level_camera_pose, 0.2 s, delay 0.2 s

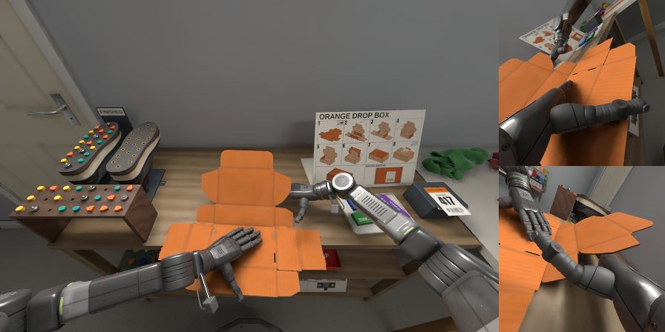R 137 612 411, -37 93 -6, -88 -32 35, 96, tips 120 32 42, 34 147 92, 4 153 102, -18 144 98, -39 125 83. L -42 646 238, 18 97 16, -75 24 -61, 96, tips 112 -4 73, 27 -145 95, 5 -157 98, -17 -147 95, -38 -123 85. Base. Head 0 42. Camera 1408, 0 69 73, 100 0 0
R534653353463593494412468535096t500500500i500500500m500500500r500500500l500500500 L489662309518597516425524439096t500500500i500500500m500500500r500500500l500500500 B500500500 E500500

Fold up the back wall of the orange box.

R533645341474596495404475514096i480492509r501500500 L491668309523595521429532437096t508491480i499505506m500502502r498501503l500499500
